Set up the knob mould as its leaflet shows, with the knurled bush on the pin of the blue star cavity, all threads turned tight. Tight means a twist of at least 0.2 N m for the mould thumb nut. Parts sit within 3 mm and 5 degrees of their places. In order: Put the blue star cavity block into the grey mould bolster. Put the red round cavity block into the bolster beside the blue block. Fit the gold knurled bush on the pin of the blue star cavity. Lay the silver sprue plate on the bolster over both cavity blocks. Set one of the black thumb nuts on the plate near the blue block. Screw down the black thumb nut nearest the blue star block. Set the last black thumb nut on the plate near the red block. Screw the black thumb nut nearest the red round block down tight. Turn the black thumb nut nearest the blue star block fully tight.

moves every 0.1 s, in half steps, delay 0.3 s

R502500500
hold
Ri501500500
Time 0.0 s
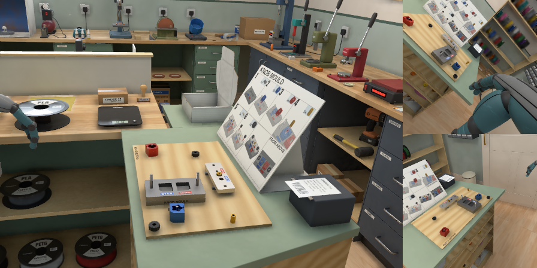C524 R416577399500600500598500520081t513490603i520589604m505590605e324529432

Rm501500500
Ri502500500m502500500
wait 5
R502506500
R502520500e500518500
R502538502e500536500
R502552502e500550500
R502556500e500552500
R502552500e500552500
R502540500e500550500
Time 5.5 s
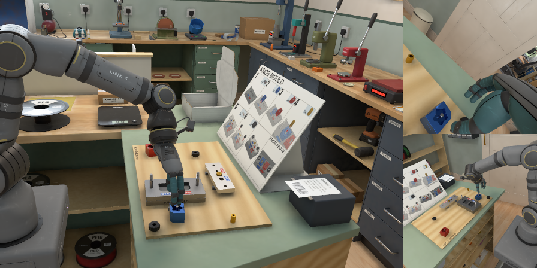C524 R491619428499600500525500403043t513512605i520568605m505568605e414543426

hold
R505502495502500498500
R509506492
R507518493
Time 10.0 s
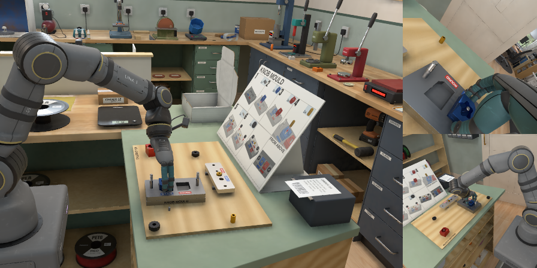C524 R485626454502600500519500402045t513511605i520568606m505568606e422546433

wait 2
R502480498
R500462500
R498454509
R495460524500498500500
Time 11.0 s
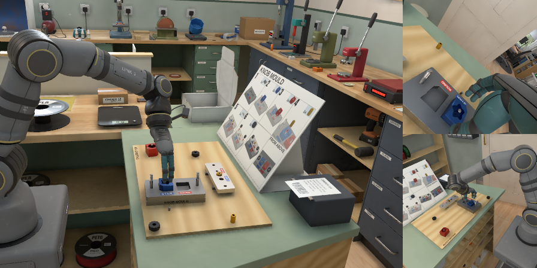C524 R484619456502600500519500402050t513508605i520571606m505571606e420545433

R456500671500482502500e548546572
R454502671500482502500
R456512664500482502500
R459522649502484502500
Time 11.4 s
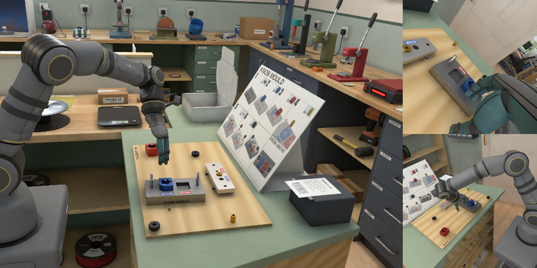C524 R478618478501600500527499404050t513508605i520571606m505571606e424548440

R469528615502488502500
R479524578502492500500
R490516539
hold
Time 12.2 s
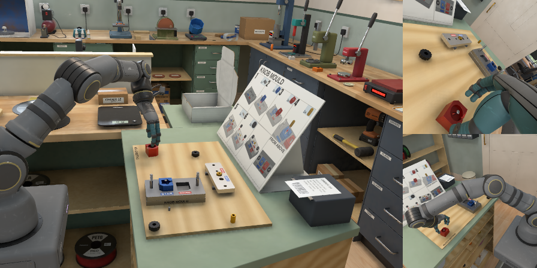C524 R468623514500600500539500408050t513508605i520571606m505571606e430565463

R502534500t500505500i500495500m500495500
R502532500t500505500m500495500
R502522498t500505500i500495500m500494500
Rt500504500i500495500
Rt499500500i500499500m500499499
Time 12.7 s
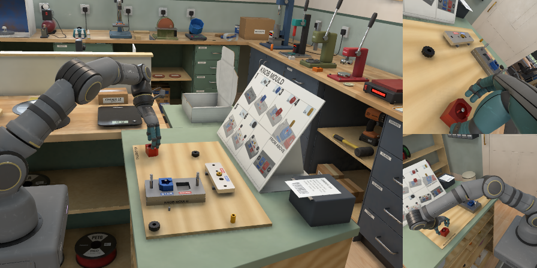C524 R468627514500600500539500408046t513510605i520569606m505569606e431566464

Rt500512498i500495499m500494498
Rt502524494i499490498m500489496
R502494498t503532490i499485497m500485495
R506476489t503528492i499486497
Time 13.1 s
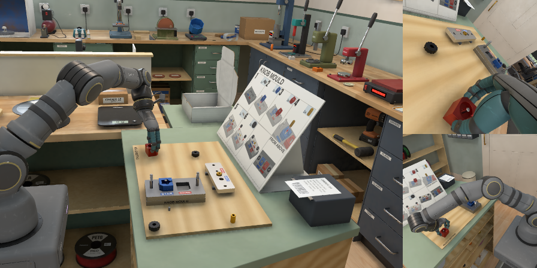C524 R468630514500600500539500408038t513513605i520564606m505564606e431567464

R511454475500502502500t502526492m499485496e502482479
R526432446500506502500t502522494i498488498m499488497e501464455
R541422412500510500500t502517496i499491498m499490498e499450435
R556440378500512500500t501512498i499493499m500493499e496440419
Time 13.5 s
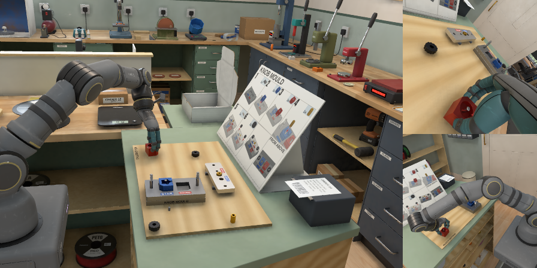C524 R469629514500600500539500408034t513516604i520563605m506563605e431566464

R566466356500514500500t501509499i500495500m500494499e492444414
R572488346500516500500t500507499i500496500m500496499e491454416
R573496342498516500500t500506499i500497499m500497499
R572498344498516500500t500505499i500498499
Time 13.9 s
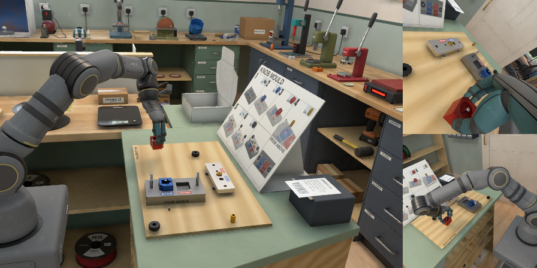C524 R475617501500600501535501406035t513515604i520563605m505563606e431559454

R567500351498516500500t500504499
R556504376500514500500t501509499i499496500m500496499
R542512408500510500500t501515497i499494499m500493498
R524524446t502521495i499490498m500490497
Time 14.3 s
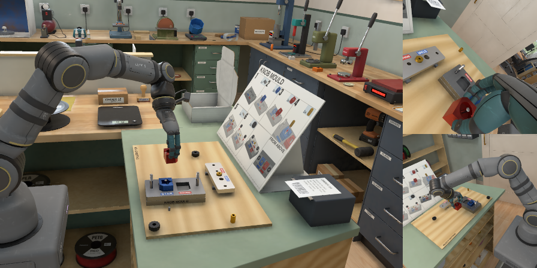C524 R488616475500600501526501403036t513514605i520563605m505563606e429552440

R511532473
R504528491t501519496i499491498
R502514498t501517497m499491498
Rt501516497i499492499
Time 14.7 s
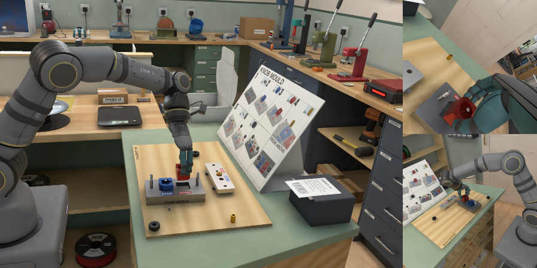C524 R495617458499600501520501402035t513515604i520563605m505563605e429550435

Rt501515497i499493499m499493498
Rt501513498i500494499m500494498
Rt501511498i500495499
Rm500495498
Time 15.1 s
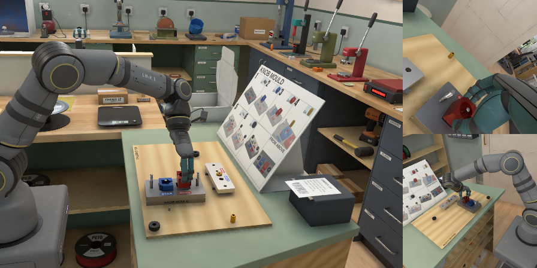C524 R496622456500600500519501402035t513515604i520563605m505562606e430551434

Rt500510499m500495499
R500498500t500512498
Rt500515497i499493499m500493498
Rt501515497
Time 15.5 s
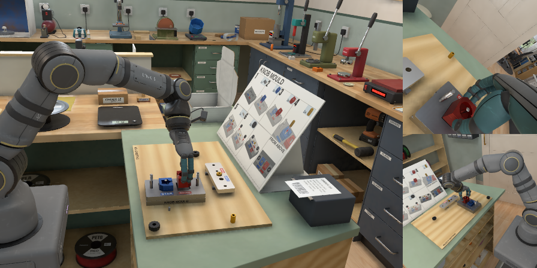C524 R496622456500600500520501402036t513515604i520563605m505563605e430551435

hold
hold
R501500496498500502500
R501500494497500505500
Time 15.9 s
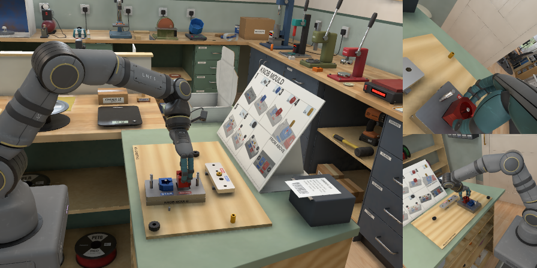C524 R496622456500600500520501402035t513515604i520563605m505563605e430551435

R501504496
R500510498
R500516498
R500520498t501510498i500495499m500495499
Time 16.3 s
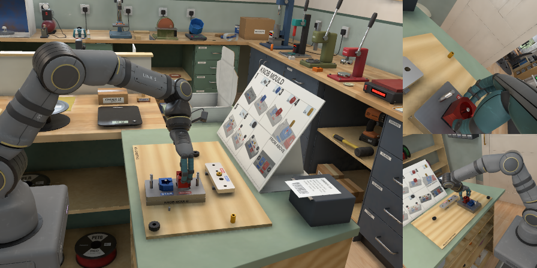C524 R496622456498600499520500402035t513515604i520563605m505563605e430551435

R502520500t500503500i500498500m500498500
R500518500t500499500i500501500m500501500
Rt500499500i500502500m500501500
Rt500499500i500502500m500502500
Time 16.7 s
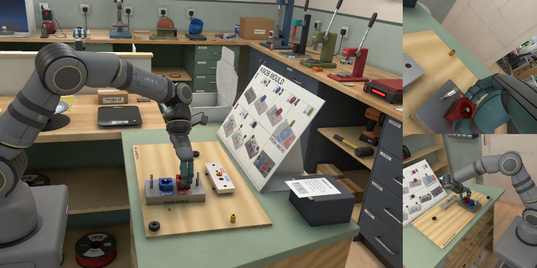C524 R496625456498600499520500402036t513515604i520563605m506563605e431552435

Rt500498500i500502500m500502500
Rt500494500i500505500m500506500
Rt500495500i500505500
hold
R502496498
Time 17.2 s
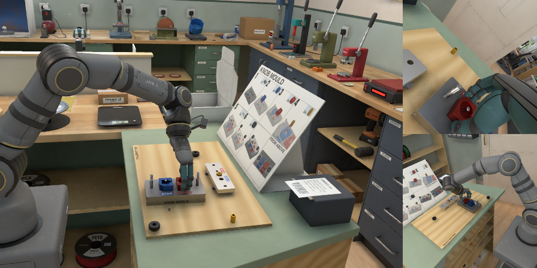C524 R496626456498600499520499402040t513513605i520565605m506565606e432552435

R502478498
R504456497t500504500i500497500m500497500
R510436490t500510500i500491500m500491500
R522430479t500513500i500488500m500487500e495494487
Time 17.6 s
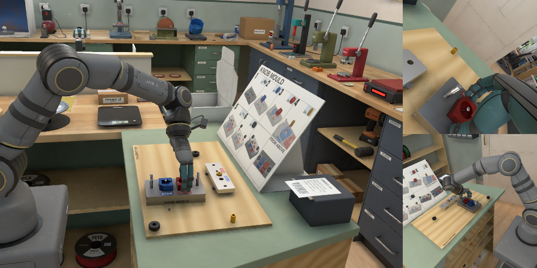C524 R496626456498600499520500402049t513508605i520570605m506570606e432552435

R548448455500500498500t500508500i500492500m500491500
R571474436t500508498i499496499m500496498
R591506418t499500500i500498500m500497500
R600526412502500498500t499500500i500499500m500499500
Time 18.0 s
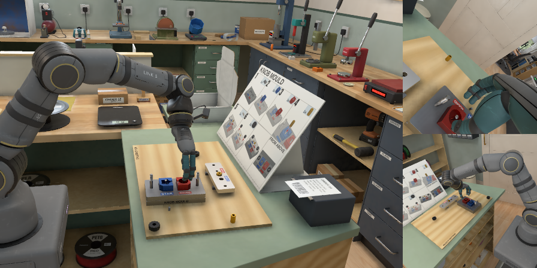C524 R498617454498600499520500402034t513516605i520563605m506563606e430551434

R600546410t501511498i499494499m500493499
R591554418501500496500t500501500i500499500m500499500
R572550434t501505499i500497500m500497499
R550538455t500496501i501501501m500502501
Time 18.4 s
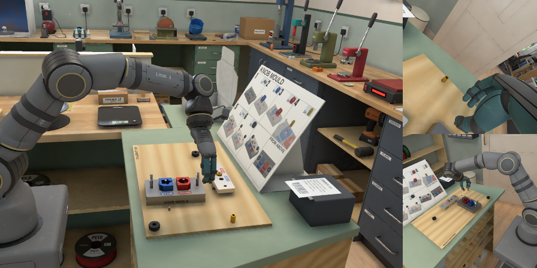C524 R512616442498600499519500402025t513520604i520558605m506557605e437555431

R526522476
Ri500501500
hold
hold
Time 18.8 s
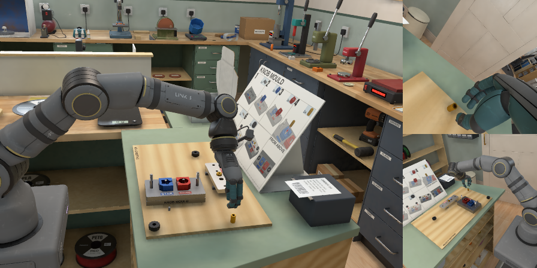C524 R524623431499600500519500402017t513525604i520555605m506554605e445563429

R500510500
R500522500t500503500i500498500m500497500
R500530500t500505500i500496500m500494500
R500528500i500496500
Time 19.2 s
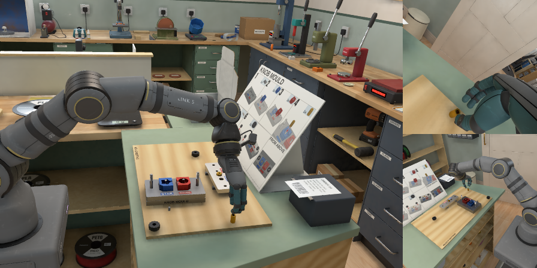C524 R527625429500600500519500402021t513522604i520556605m506556605e446564429

R500520500t500504500i500495500m500494500
Rt500504500i500495500m500494500
Ri500495500m500494500
Rt499504500i500495500
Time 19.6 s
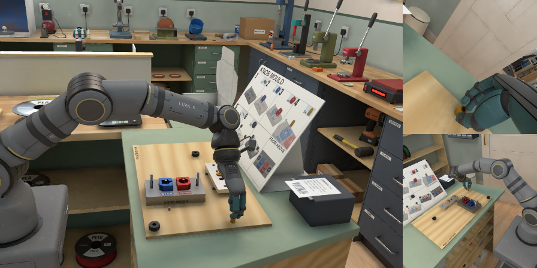C524 R527630429500600500519500402013t513526604i520553605m506551606e447565429

Rt500501500i500499500m500498499
R500496500t500506498i499498499m499497498
R500478500t501511496i499496498m499495497
R498456500t501513495i499495498m499494497e490488492
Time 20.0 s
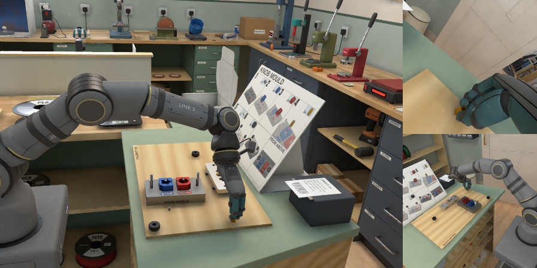C524 R527631429500600500519500402006t513528605i520548606m506546606e447565429

R489428506i499494498
R474416514t500507498i499494498m500497499
R447432531
R420462547i498493497
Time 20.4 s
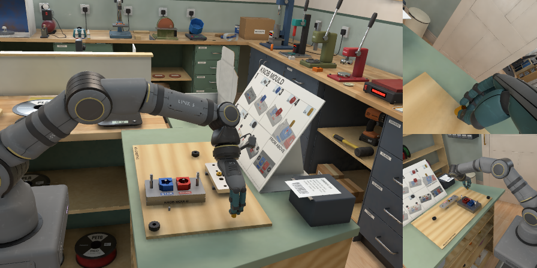C524 R526626429500600500519500402003t513531604i520549606m505544605e446564429

R398486562
R387496568502500500500t501509497i498493497
R382500571t501510497i498492498m500497499
R382500569t501511496
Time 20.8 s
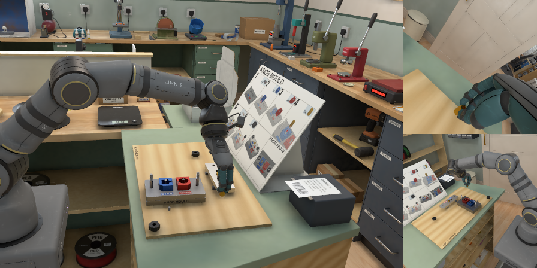C524 R517616435501600500519500402003t513531604i520549605m505543605e439557429

R391500565i498491497
R407502556
R435508540
R460514525
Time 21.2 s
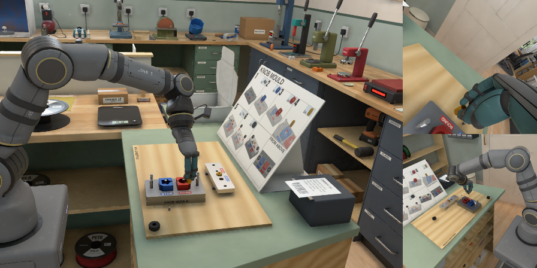C524 R496616447502600501520500402002t513531604i520549606m505543605e426548431

R482514510t500509497i498492497m500498499
R493508504t500507498m500499499
hold
hold
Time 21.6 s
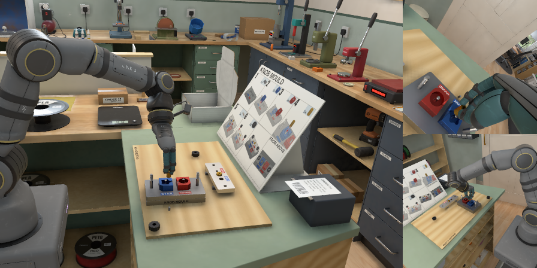C524 R485617454501600500519500402002t513531604i520549606m505543605e419545432

Ri499493497
hold
R499500496501500496500m501500500
R497500496502500491500
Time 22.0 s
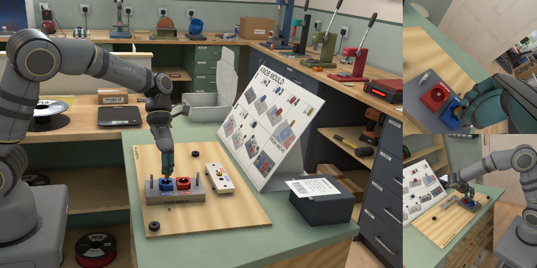C524 R484618454501600501519500402003t513530604i520549606m505543605e419545432

R497504496502500491500
R498510498
R500516498
R500518500t501506498i498495498
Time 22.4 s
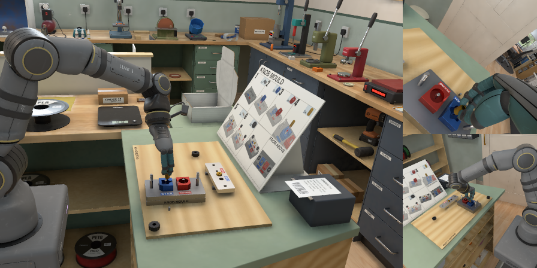C524 R484618454503600501519500402003t513530604i521548605m506544605e418544432

R500518500t500502499i499498499
R500518498t500499500i500501500m500501500
R502514498t500499500m500502500
Rt500498500i500502500m500504501
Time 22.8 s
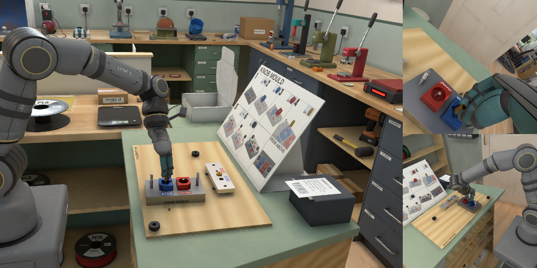C524 R484620454505600502520501402003t512530604i520549605m506543605e418544432

R502502500t500498500i500502500m500505501
Rt501495500i500506500m501510501
Rm500514501
Ri500503500m500514501
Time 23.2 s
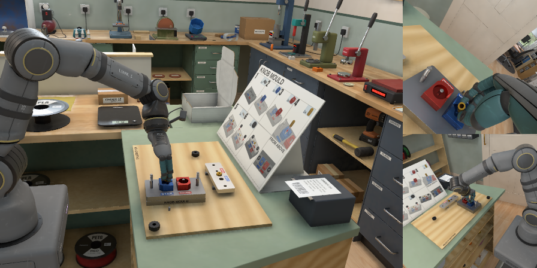C524 R484622454505600502519501402006t512528604i521551605m506544604e419544432

Rm499505501
Rm500499500
Ri499500500m500497500
hold
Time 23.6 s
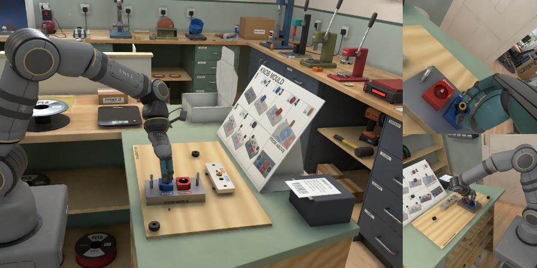C524 R484622454505600502520501402020t513524604i521556605m506558605e419544432

hold
R502498502495500505500t500499500m500501500
R505498503490498510500
R507496505484498520500
R509496506479498527500e556532513
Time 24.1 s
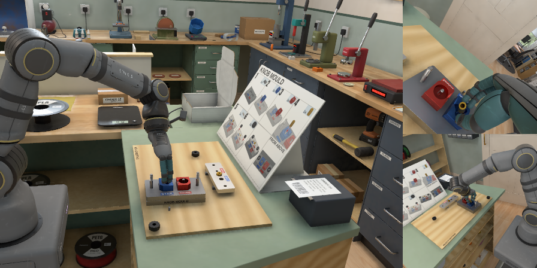C524 R484622454505600502520501402019t513524604i520556605m506555605e419544432

R512494508474500532500e567542519
R512494510470500533500
R512494510470500533500
R512496508472502530500
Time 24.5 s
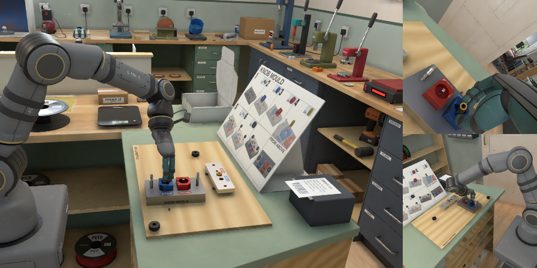C524 R485622455496600493521494402021t513523604i520556605m506557605e425547434

R509498506477502525500
R507498505484502520500
R502498502490502512500
hold
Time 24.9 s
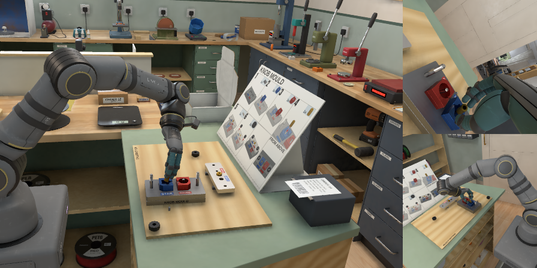C524 R486620456476594476523482404021t513523604i520556605m506557605e436556439

R500498498498500500500
hold
R502500500
hold
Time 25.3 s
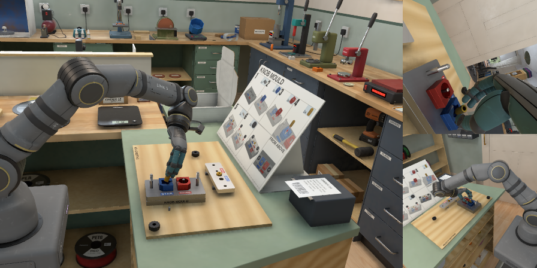C524 R487620456468589469523476406021t513523604i520556605m506557605e440560443

hold
hold
hold
R499502496e495496505
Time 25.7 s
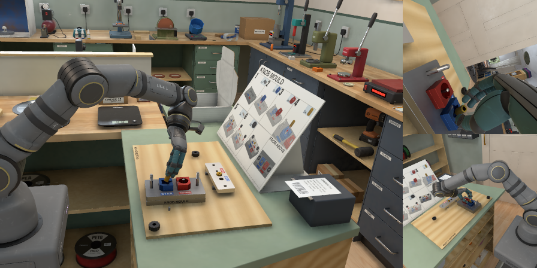C524 R487620457468589469524476406021t513523604i520556605m506557605e440561443

R499506496t500502500i500498500m500497500e493496507
R499506496t500504500i500496500m500495500
Ri500495500
Rt500504500i500495500m500495500
Rt500503500i500495500m500495500
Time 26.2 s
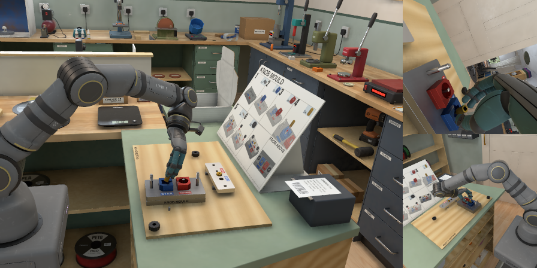C524 R487621456468589469523476406019t513523604i520555605m506555605e439560443

Rt500503500i500495500m500495500
Rt500504500i500495500m500495500
Rt499500500i500498500m500499500
Rt500505499i500498499m499498499
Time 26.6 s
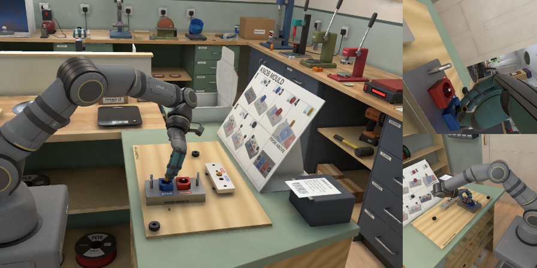C524 R487621456468589469524476406009t513528604i520549605m506549605e439560444

Rt501510497i499497498m499496497
Rt502513496i499495498m499495497
Rm500494497
Rt501511496i499494498m500492497
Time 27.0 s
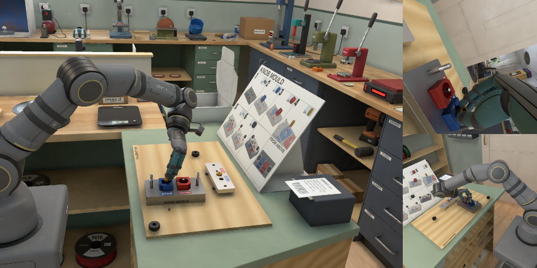C524 R487621456468589469524476406007t513528605i520547605m505548606e439560444

Ri498493498
hold
hold
R500500498504500497500
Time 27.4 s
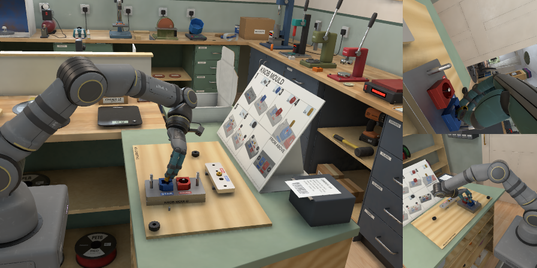C524 R487621456468589469524476406005t513531604i521547605m505548606e439560444

R498498498509500492500
R495498497515500485500
R495496495520500479500
R494496493524500477500
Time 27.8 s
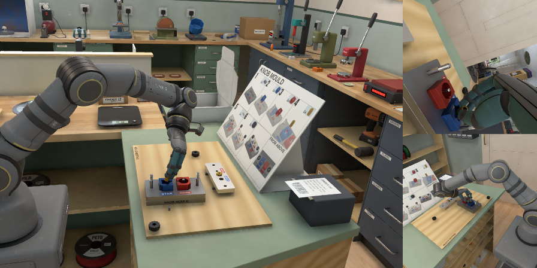C524 R487621456469590470523476406005t513530604i520547606m505548606e439560443

R493496493525500474500
R492498491527500472500
R490498492527500472500
R492498491527500474500
